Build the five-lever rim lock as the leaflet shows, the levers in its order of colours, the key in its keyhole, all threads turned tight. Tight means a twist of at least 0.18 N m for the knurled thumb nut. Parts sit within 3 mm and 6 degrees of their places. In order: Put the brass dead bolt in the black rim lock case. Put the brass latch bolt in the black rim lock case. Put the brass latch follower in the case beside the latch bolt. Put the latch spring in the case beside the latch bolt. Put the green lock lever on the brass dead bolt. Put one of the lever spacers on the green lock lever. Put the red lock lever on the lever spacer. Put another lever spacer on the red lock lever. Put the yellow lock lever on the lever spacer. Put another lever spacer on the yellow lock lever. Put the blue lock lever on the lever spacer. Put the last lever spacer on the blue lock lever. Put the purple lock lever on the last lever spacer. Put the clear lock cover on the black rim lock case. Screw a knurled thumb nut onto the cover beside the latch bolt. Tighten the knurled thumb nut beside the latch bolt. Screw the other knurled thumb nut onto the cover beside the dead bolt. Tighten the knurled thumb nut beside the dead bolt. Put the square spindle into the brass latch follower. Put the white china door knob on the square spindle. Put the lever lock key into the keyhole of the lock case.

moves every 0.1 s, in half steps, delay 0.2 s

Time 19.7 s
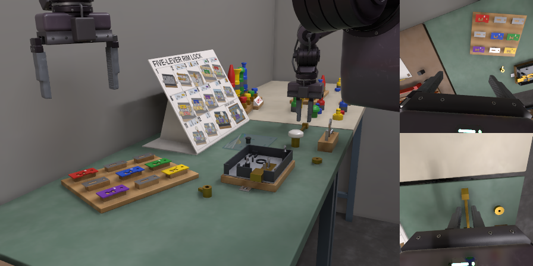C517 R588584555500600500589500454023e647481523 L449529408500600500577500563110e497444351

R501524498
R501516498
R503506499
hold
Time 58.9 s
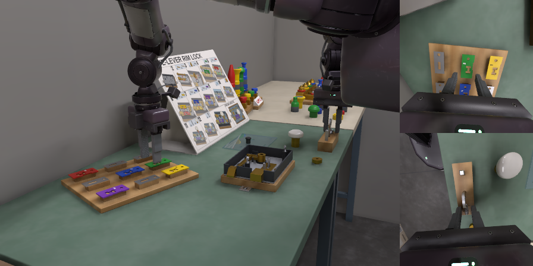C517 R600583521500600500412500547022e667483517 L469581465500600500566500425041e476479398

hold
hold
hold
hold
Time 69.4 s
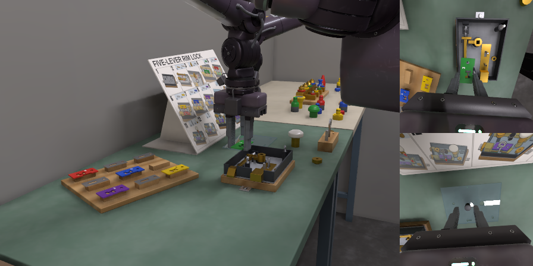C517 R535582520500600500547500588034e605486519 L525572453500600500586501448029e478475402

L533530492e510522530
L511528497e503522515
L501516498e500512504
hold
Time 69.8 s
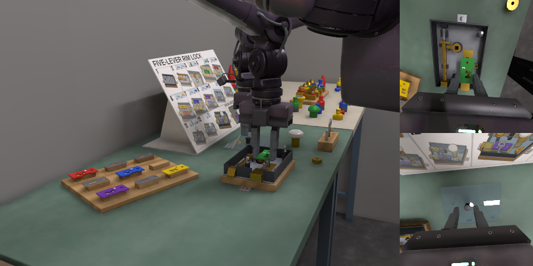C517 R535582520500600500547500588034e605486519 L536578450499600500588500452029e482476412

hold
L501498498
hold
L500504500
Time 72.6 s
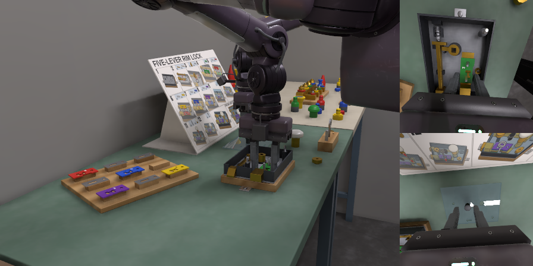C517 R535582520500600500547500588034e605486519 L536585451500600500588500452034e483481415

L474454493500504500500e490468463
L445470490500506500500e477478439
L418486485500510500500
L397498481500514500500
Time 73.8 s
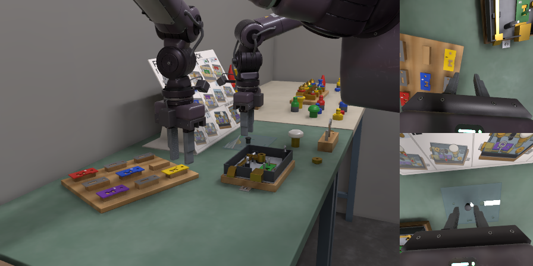C517 R535582520500600500547500588034e605486519 L486574443501600500572499431034e474474376

L446520491499506502500e495526502
L476524494500504500500e496516512
L494520499
hold
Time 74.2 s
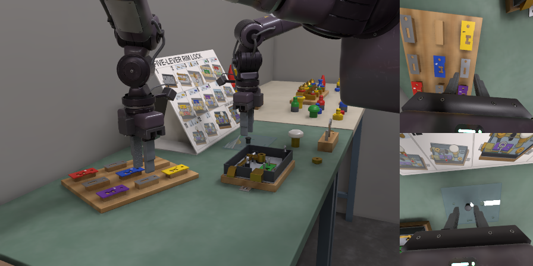C517 R535582520500600500547500588034e605486519 L467578440501600500566499425034e474479372

hold
hold
hold
hold
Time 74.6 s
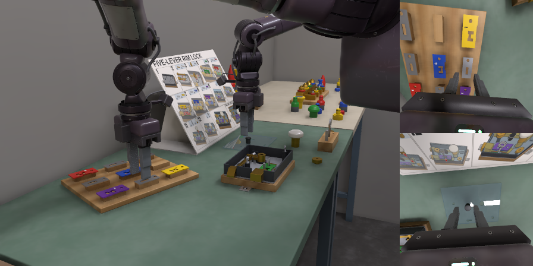C517 R535582520500600500547500588034e605486519 L466581440501600500566499425034e474479373

hold
L504498500
hold
L504498500
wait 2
L503508499
L503516499501500503500e497514505
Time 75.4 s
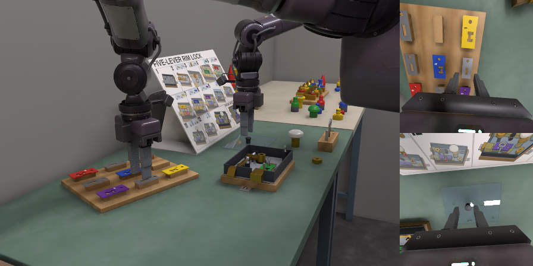C517 R535582520500600500547500588034e605486519 L466581440501600500566499425034e474479373

L501518498e497518505
L504514497e497518505
L503506499
hold
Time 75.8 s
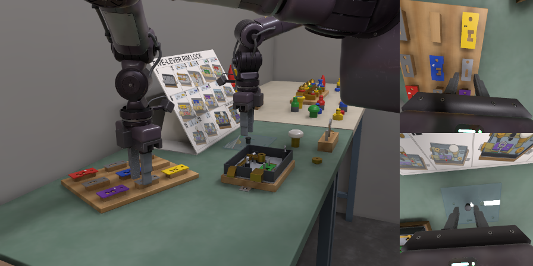C517 R535582520500600500547500588034e605486519 L466585440500600500566500425034e473482373

hold
L503498499500500500466
hold
hold
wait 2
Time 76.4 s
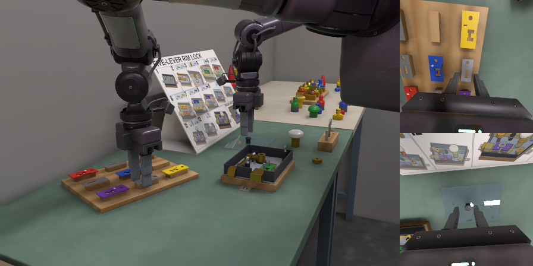C517 R535582520500600500547500588034e605486519 L466585440500600500566500425034e473483373

hold
hold
hold
L506480501
L514462503500498500500
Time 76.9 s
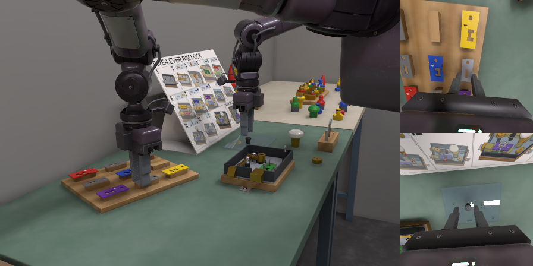C517 R535582520500600500547500588034e605486519 L466585439500600500566500425023e473483373

L544454507500494500500
L576456510500490500500
L603460514499486502500
L617468517498482499500e501484538
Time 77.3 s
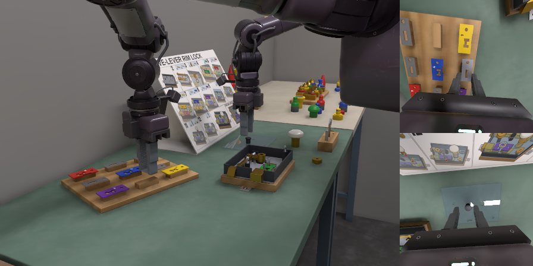C517 R535582520500600500547500588034e605486519 L473578441500600501568501427023e473481372

L623478518498480499500e501482555
L625484519500480500500e503484564
L625490519501480498500e511476580
L623496518501480498500e517478590
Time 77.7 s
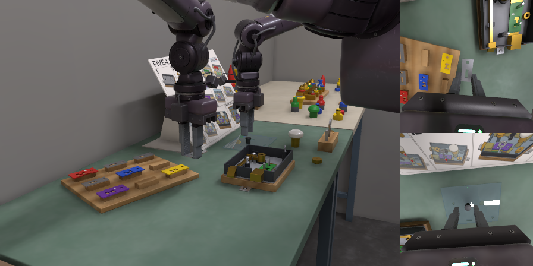C517 R535582520500600500547500588034e605486519 L498572445499600500577501437023e474478378

L621502517500482500500e521490599
L615510516501484498500e528508600
L592518513501486498500e525514583
L565526509
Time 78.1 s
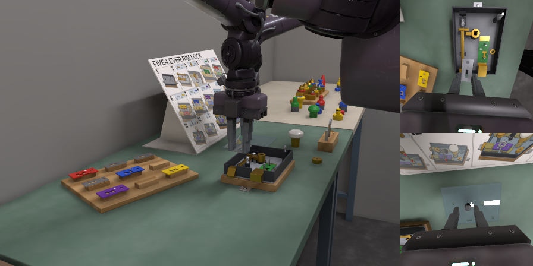C517 R535582520500600500547500588034e605486519 L525571449499600500585501448023e477474398

L536530505501496498500
L512528499
L501516498
hold
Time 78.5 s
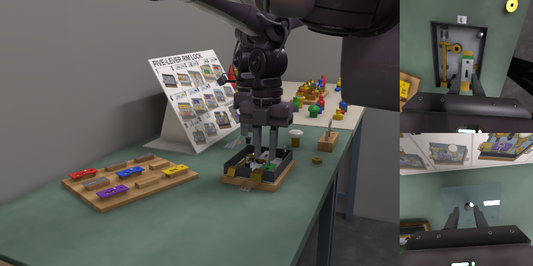C517 R535582520500600500547500588034e605486519 L537578451500600500588500453023e482478412

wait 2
L501500498
hold
L499504497
L500508500499502502500
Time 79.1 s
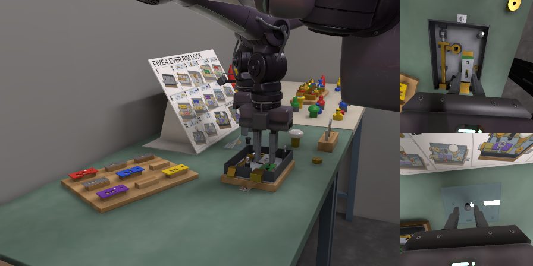C517 R535582520500600500547500588034e605486519 L537579451500600500588500453023e482479413

L501510498
L503510499
L503510499
L503510499
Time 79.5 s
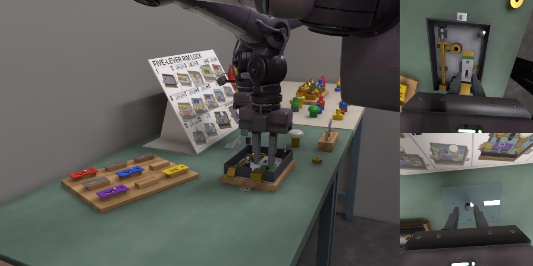C517 R535582520500600500547500588034e605486519 L536580450499600500588501452023e482480413

L503510499
L502510501
L502506501
hold
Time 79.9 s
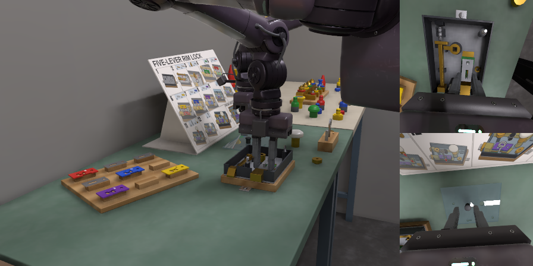C517 R535582520500600500547500588034e605486519 L536583450499600500588500452023e482482414

hold
L503500499501500498510
L503500499501500498504
hold
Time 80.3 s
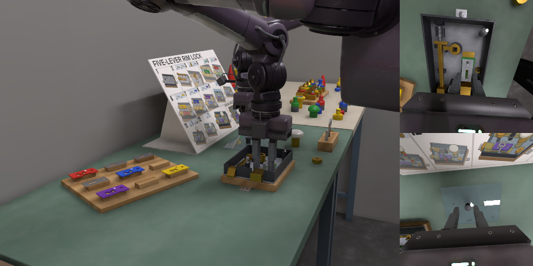C517 R535582520500600500547500588034e605486519 L536584450499600500588500452023e482482414

L503498499
hold
hold
L501498498
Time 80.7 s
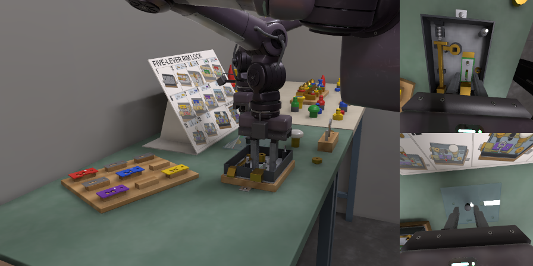C517 R535582520500600500547500588034e605486519 L536584451500600500588500452032e482482414

L501484498
L501464498
L487450498
L470446498500502500500e491460461
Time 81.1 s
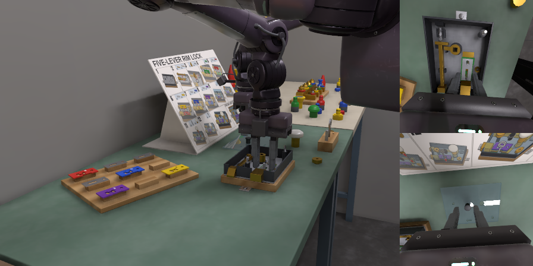C517 R535582520500600500547500588034e605486519 L536582451500600500588500452027e482482413

L437454499500506500500e482466439
L405462501500508500515e476480420
L384472499500510500500e479490418
L375480499500510500500e486492426
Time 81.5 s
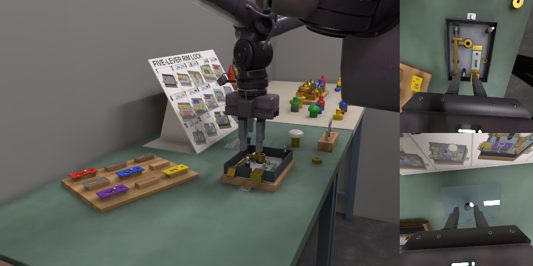C517 R536582520500600500547500588034e605486519 L526571451500600500586500449027e479474404

L377488500500512500500
L377490500501514503500
L377494500501514503500
L376498501500514500500
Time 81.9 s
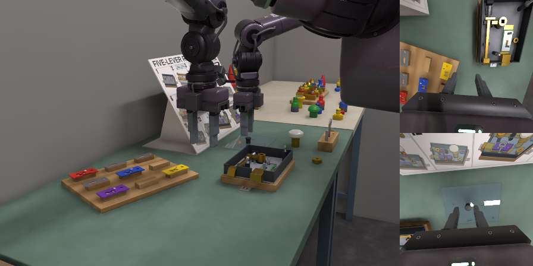C517 R535582520500600500547500588034e605486519 L498567451501600500582499442042e475473387

L376502501500514500500
L377504500499514502500e502496514
L378506501499514502500
L379508503501512503500
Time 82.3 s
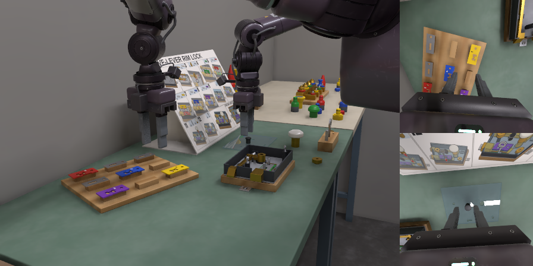C517 R535582520500600500547500588034e605486519 L470568451501600500575499434042e474474381

L380518501501512503500
L382522502501512503500
L400530503501508503500
L422538503499506502500e506554568
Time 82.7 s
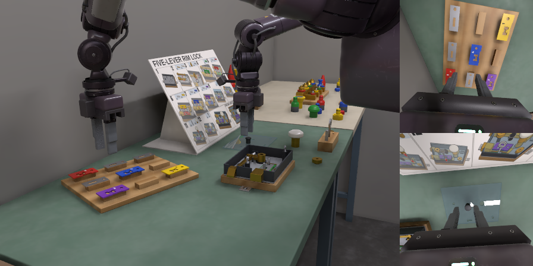C517 R535582520500600500547500588034e605486519 L442571451501600500569499427042e475475387

L456538502e505556552
L488534501500502500500
L502520501
hold
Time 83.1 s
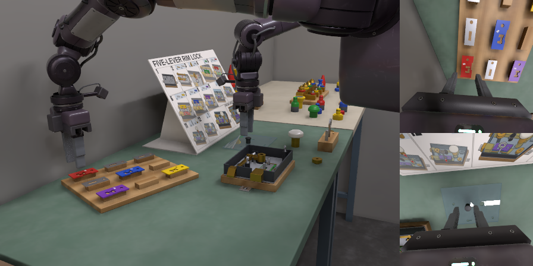C517 R535582520500600500547500588034e605486519 L427579452501600500566499425042e475484399

hold
hold
L505510498501500503500
L505520498
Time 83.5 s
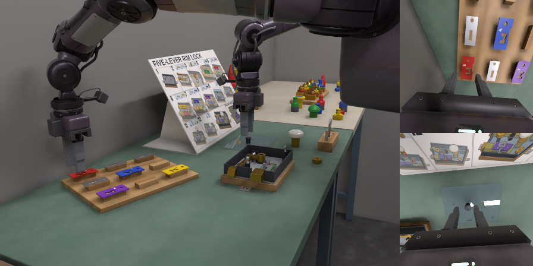C517 R535582520500600500547500588034e605486519 L427581452501600500566499425042e476486400

L505520496
L504514497
L504506500
hold
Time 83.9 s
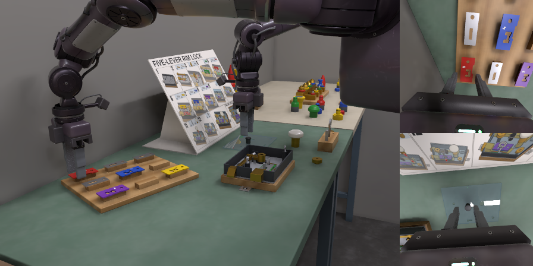C517 R535582520500600500547500588034e605486519 L427585451500600500566500425042e475488399

L505498498
L504498497499500502460
L504498497499500502460
L505498498500500500460
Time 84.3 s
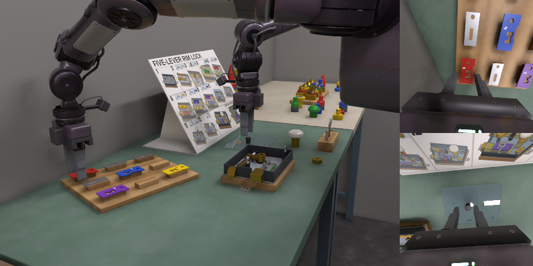C517 R535582520500600500547500588034e605486519 L427585452500600500566500425042e475488400

hold
L504498497500500500463
hold
hold
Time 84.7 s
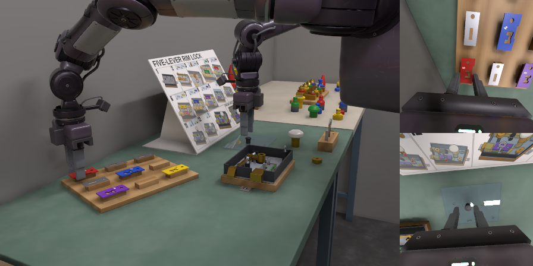C517 R535582520500600500547500588034e605486519 L427585452500600500566500425029e475488399

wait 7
L506498496
hold
hold
hold
L507482499
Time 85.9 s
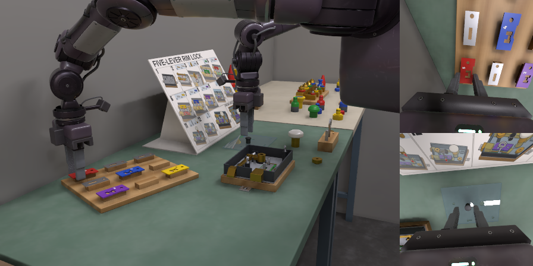C517 R535582520500600500547500588034e605486519 L427585451499600500566500425029e475488399

L514466498500498500500
L539458498500496500500
L572462496500494500500
L599466499500492500500
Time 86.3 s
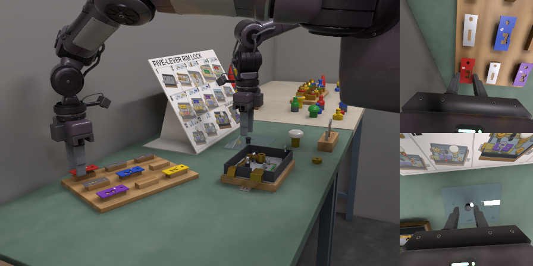C517 R535582520500600500547500588034e605486519 L428582452499600500566501425029e475486397

L615472498500492500500
L623476498500490500500e499488468
L624482499499488497500e500490482
L627486498499486497500e500496491
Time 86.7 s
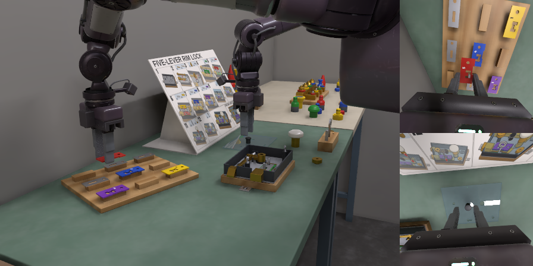C517 R535582520500600500547500588034e605486519 L447575451499600500570501429029e473482385

L626488499501486498500e502490501
L624490499500486500500e503482515
L625494497498486499500e503488529
L626496499499486497500e503496538
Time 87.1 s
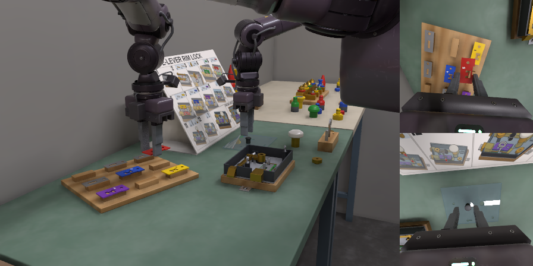C517 R535582520500600500547500588034e605486519 L475572451499600501577501436029e473479380

L626498499501488498500e510480550
L624498499500488500500e515478564
L623502496498488499500e514494570
L621506497499488497500e519504577
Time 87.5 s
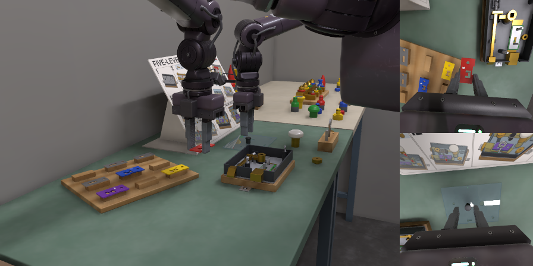C517 R535582520500600500547500588034e605486519 L502571451499600501583501444029e475476388

L613510499501490498500e525510583
L590518499500494500500e522512572
L564524497500496500500
L534528499
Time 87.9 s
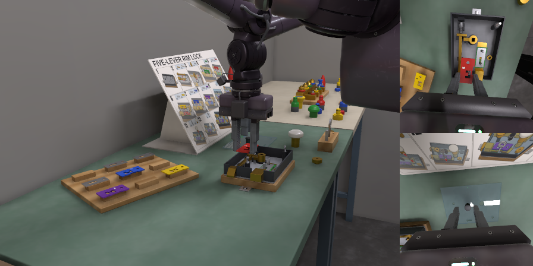C517 R535582520500600500547500588034e605486519 L528573450499600500587501451029e479475404

L512526499
L501516498
hold
hold
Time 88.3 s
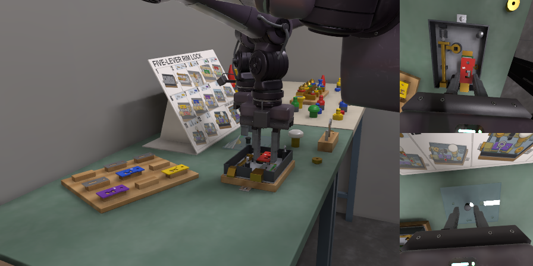C517 R535582520500600500547500588034e605486519 L537579450499600500588501453029e482479413

hold
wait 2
L498498499
hold
hold
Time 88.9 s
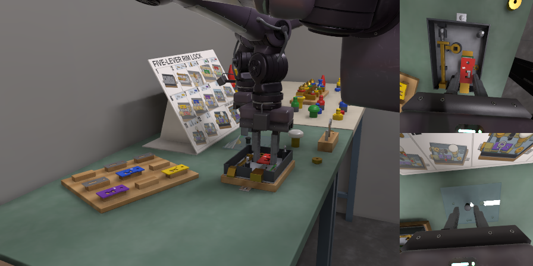C517 R535582520500600500547500588034e605486519 L537579450499600500588501453029e482479413

L501500498
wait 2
L501504498
L502508501501500498500
L502510501
